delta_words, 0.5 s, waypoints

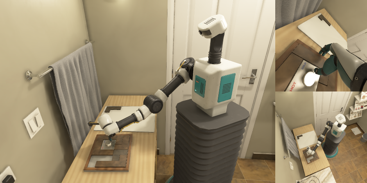R -226 818 972, 5 100 0, 7 -1 100, 57, tips 15 9 124, 24 81 125, 7 81 126, -10 40 63, -21 39 58. Base. Camera 861, -3 45 89, 100 6 0

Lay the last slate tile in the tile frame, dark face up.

R left 14 up 40 away 70 tipaway 2 ccw 16 tipleft 5 close 3t500502500i500500500m500501500r500500503l501500501 B500500500
